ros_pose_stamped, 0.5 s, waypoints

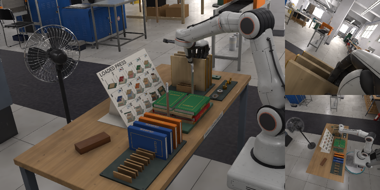R 602 -410 191, 13 -37 -92, 3 -93 37, 22, tips 22 45 177, 29 88 178, 6 88 178, -18 89 173, -39 93 155. Base. Camera -136 1120 762, 53 -74 -41, -83 -56 -8
pose: {position: {x: 0.6023, y: -0.4096, z: 0.1909}, orientation: {x: 0.980, y: 0.026, z: 0.063, w: 0.189}}
gripper: {position: 0.0225}
thumb: {thumb_x: 0.0217, thumb_y: 0.0447, thumb_z: 0.1767}
index: {index_x: 0.0295, index_y: 0.0883, index_z: 0.1779}
middle: {middle_x: 0.0059, middle_y: 0.0885, middle_z: 0.1775}
ring: {ring_x: -0.0177, ring_y: 0.0889, ring_z: 0.1727}
little: {little_x: -0.0387, little_y: 0.0927, little_z: 0.1550}
base: {forward: 0.0000, left: 0.0000, turn_left: 0.000}

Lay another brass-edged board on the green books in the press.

gripper: {position: 0.0070}
thumb: {thumb_x: 0.0209, thumb_y: 0.0529, thumb_z: 0.1767}
index: {index_x: 0.0295, index_y: 0.0790, index_z: 0.1780}
middle: {middle_x: 0.0059, middle_y: 0.0807, middle_z: 0.1776}
ring: {ring_x: -0.0177, ring_y: 0.0791, ring_z: 0.1727}
little: {little_x: -0.0387, little_y: 0.0828, little_z: 0.1550}
base: {forward: 0.0002, left: 0.0000, turn_left: 0.000}
